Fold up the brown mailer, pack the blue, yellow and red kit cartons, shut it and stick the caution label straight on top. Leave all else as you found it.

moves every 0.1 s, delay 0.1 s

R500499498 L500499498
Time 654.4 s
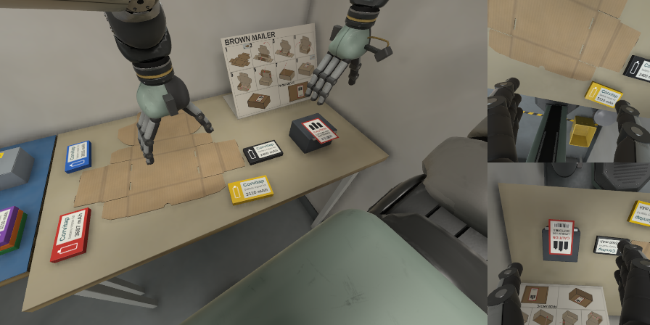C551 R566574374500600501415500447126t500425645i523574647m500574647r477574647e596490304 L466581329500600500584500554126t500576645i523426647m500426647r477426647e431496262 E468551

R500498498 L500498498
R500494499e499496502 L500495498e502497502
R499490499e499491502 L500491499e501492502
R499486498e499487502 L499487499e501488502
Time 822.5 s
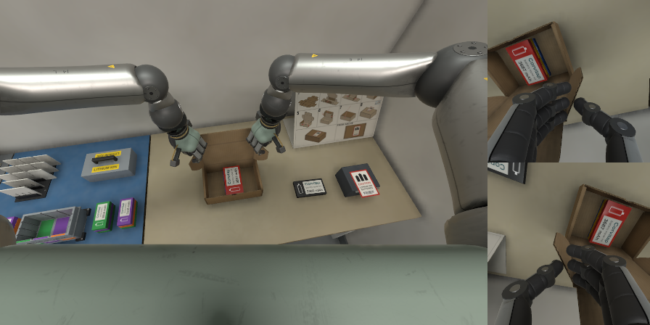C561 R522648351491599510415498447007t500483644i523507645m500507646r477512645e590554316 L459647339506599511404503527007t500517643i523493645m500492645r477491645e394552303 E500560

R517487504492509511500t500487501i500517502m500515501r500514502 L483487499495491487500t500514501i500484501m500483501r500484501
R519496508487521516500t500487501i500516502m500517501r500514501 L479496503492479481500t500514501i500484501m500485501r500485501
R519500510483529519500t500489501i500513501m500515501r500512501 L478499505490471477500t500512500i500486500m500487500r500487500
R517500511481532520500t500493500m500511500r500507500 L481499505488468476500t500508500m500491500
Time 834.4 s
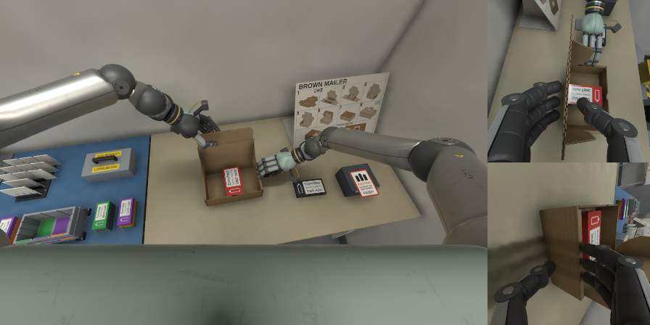C561 R526688341423562485440421488035t500473645i523526646m500526646r477526647e606590298 L477639349558581509519497402021t500520645i523483646m500481646r477482646e383567291 E500560

R500506498500500500500 L501499497503500501500t500495500i500505500m500504500r500504500
R499507498i500498500m500498500r500498500 L501500497506500501500t500495500i500505500m500504500r500504500
Ri500497500m500497500r500497500 L502501493515500503500t500495500i500505500m500504500r500504500
Ri500496500m500496500r500496500 L502502489525500505500t500495500i500505500m500504500r500504500
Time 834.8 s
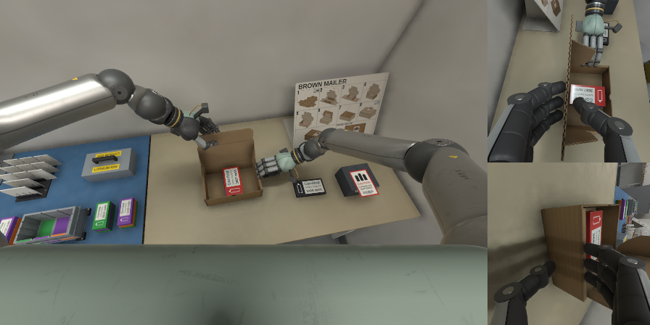C561 R526689342422560485441420488038t500473645i523529647m500529647r477529647e604591298 L477639349557581516519506402011t500514645i523488647m500485646r477486646e381567290 E500560

Ri500495500m500495500r500495500 L502503485532500506500t500495500i500505500m500504500r500504500
Ri500494500m500494500r500494500 L502504484534500506500t500495500i500499500m500504500r500505500
Ri500493500r500493500 L502505486531500505500t500501500i500500499m500504500r500505500e488518472
Ri500493499m500493499r500493499 L502507489527500504500t500501500m500504500r500505500
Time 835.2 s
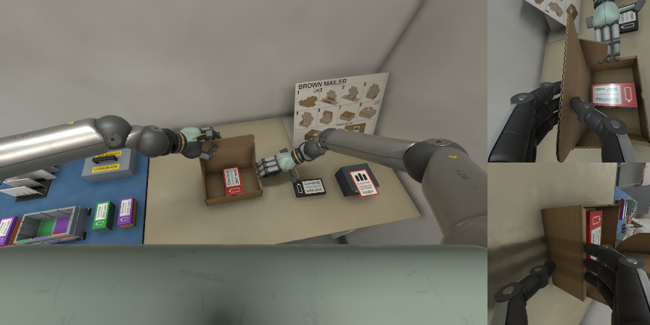C560 R526689343421560485441420488037t500473645i523528647m500528647r477528647e604592299 L478641344550567555515555418002t500510645i523486648m500490646r477492647e373574276 E500560

Ri500493499r500493499 L502509491526500505500m500504500r500504500e498534473
Ri500493499m500493499 L501510492525500505500t500499500m500499500r500499500e505544471
Ri500493499r500493499 L500512492526499505500t500492497i500508497m500501499r500502499e511547473
Ri500492499 L499514494529499505500t500487494i500512495m500505497r500504497
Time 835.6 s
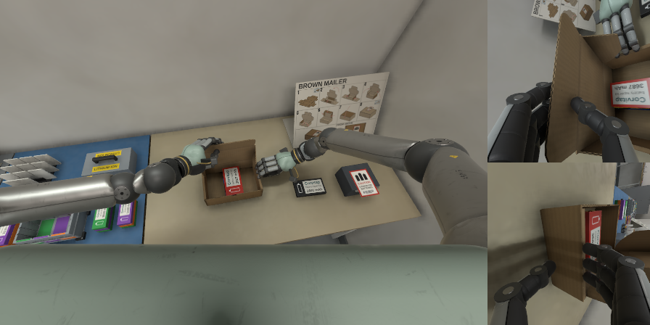C560 R526688343421560485441420488037t500473645i523527647m500527647r477527647e605591299 L479642341547549574511580440003t500511645i523483648m500491647r477494646e373585267 E500560

Rm500493500r500493499 L498517495532499506500t500485493i500517494m500509496r500507497
Rr500493499 L498520496534499508500i500520493m500510496
Rm500493499 L497523498534499508500t500490495m500511495
Rr500493499 L496524500532499507500t500492496m500513495
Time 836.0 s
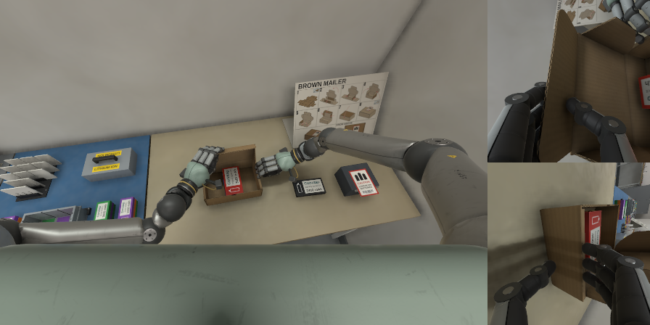C560 R525689343421560485441420488036t500473645i523527647m500527647r477526647e604592300 L479647340544513589504598483000t500505643i523483648m500489647r477495646e381604260 E500560

Ri500492498r500492498 L496525502529499507500t500490495i500514495m500510496
Rm500492498 L496523504524499506500i500509497r500511496
Ri500491498 L496522506519499505500i500506498r500514494
L495521509515500504500t500491495i500505498r500518492e532522495
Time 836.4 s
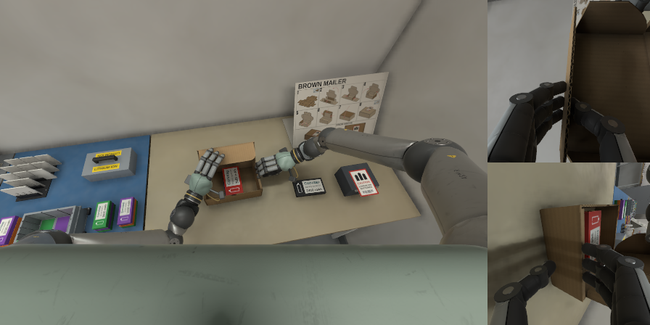C560 R525689343421560485441420488035t500473645i523526647m500526647r477526646e604592300 L479654341543479588496597525000t500504642i523489647m500488647r477486649e396618258 E500560

Rm500493499 L495520510512500503500i500509496r500516493e530519492
Rr500493499 L496518509508500503500e525515493
L496518506504500503500r500519493e517510494
hold
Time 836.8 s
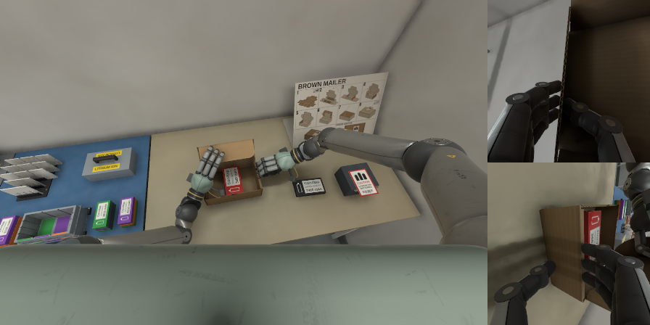C560 R525689344421560486441420488035t500473645i523526646m500525646r477525646e603592301 L478656346543464582493590543000t500499639i523482649m500482649r477481650e408626257 E500560

Lt500498499
L498514501
hold
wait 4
L502505492489499500500i500510497m500511497r500512496
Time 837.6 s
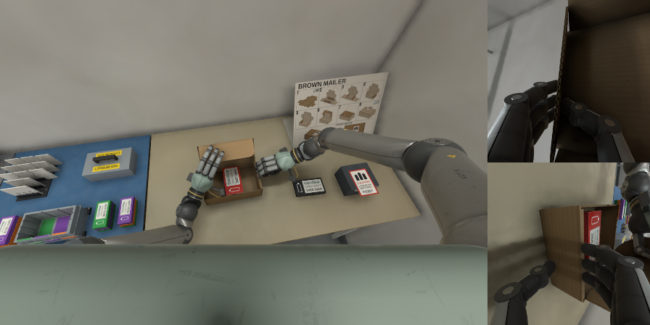C560 R525688344421560486441420488035t500473645i523526646m500525646r477525646e603592301 L478657346543463582492589545000t500497639i523480649m500480650r477480651e410627257 E500560

L505496484480498499500t500499500i500501500m500501500r500501500e464482496
L506487482474498497500t500500499i500498500m500499500r500499500e458475498
L505480488471500495500t500500499i500497500m500498500r500499500
L505477492468501494500i500499500m500498500r500498500
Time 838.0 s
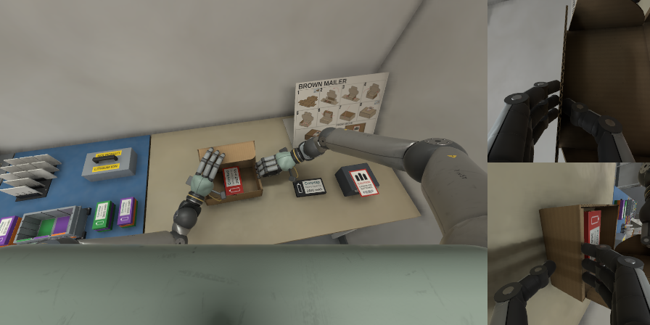C560 R526688343421560485441420488035t500473645i523526646m500526647r477526646e604591299 L479654340540483590494598521001t500498639i523480649m500480650r477479651e398620254 E500560

R502506498 L503478497466501493500t500502500i500499500m500498500r500498500
Ri500492499r500493499 L502480497467501493500t500505500i500496499m500495499r500495499
L502479494471501494500t500517503i500495498m500496498r500497498e474465513
L503478485478501496500t500522505i500495498m500496498r500497497
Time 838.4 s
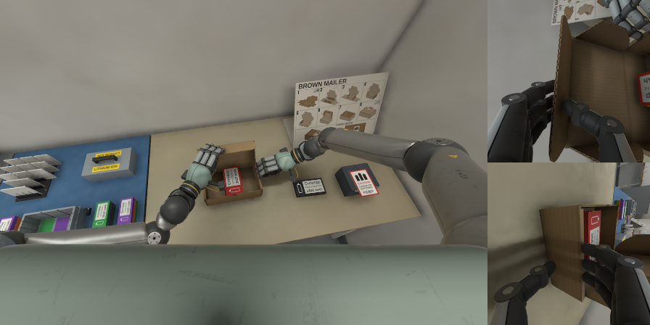C560 R526688343421560485441420488035t500473645i523525647m500525647r477525646e604591299 L481645338541528586505594467007t500501639i523476649m500477649r477476650e380602257 E500560

L504477474486500498500t500522505i500494498m500495498r500497497
L506478475489500498500t500519503i500493499m500493498r500494498
L507480486487501497500t500517502i500491500m500491499r500492499
Rm500494499r500494499 L507484498486501497500i500493500
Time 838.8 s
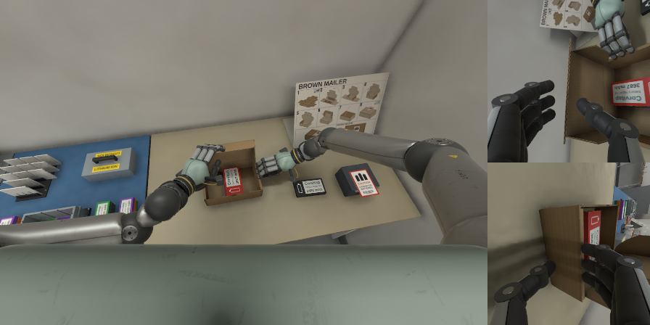C560 R526688343421560485441420488035t500473645i523525647m500525647r477525647e605591299 L482637329543544579508585448033t500522644i523470647m500472647r477473647e376597257 E500560

L506491506487500497500i500497500m500497500
L506494508487500497500t500504500
R502507498 L506494508486500498500i500502500m500501500
Ri500493498m500495499 L505496508486500498500
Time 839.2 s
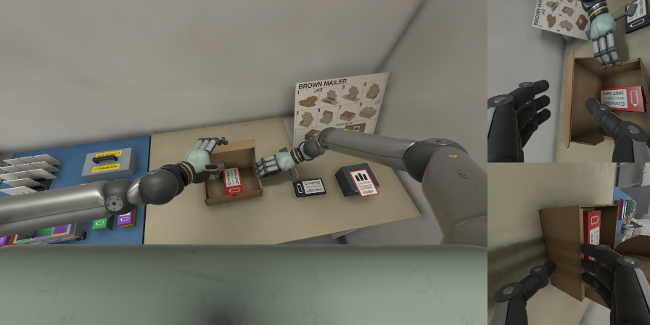C560 R526688343421560485441420488034t500473645i523525647m500525647r477525646e605591299 L485632330546557569512573432050t500533645i523465647m500466647r477467647e373587265 E500560

Rr500495499 L505496509486500498500i500502500
L507496512481501496500e515481537
Ri500493499 L508496518473501495500e520477542
Rr500495500 L507497522468500495500
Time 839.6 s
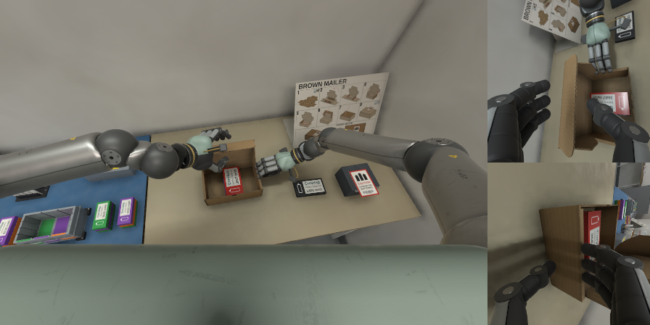C560 R526688343421560485441420488035t500473645i523525646m500525646r477525646e604591299 L488630334549568555515555418050t500534645i523466647m500467647r477467647e377579280 E500560

L502501525468500495500
Ri500493499 L498507527469500495500
Rr500494499 L496513525473501495500
L496518522478501496500
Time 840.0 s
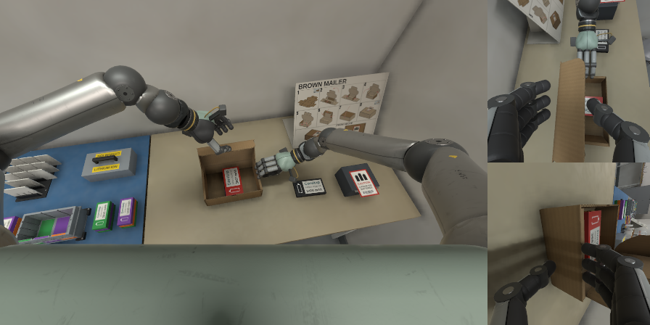C560 R526689342421560485441420488035t500473645i523526647m500526647r477526647e604591299 L489631344555582519518510402050t500534645i523467647m500467647r477467647e386573294 E500560

L497517515484500497500
L498513509489499498500
L499507503494500499500
hold
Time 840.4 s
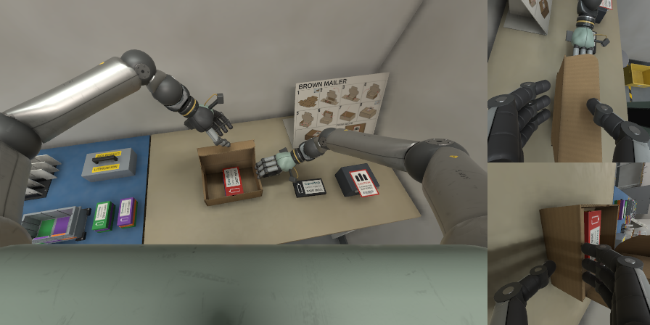C561 R526689342421560485441420488035t500473645i523526647m500526647r477526647e604591298 L487637351559581496517483403050t500534645i523467647m500467647r477467647e394575300 E500560

Ri500492498
L499500500
L499502500
Rr500494498 L496508499501498499500
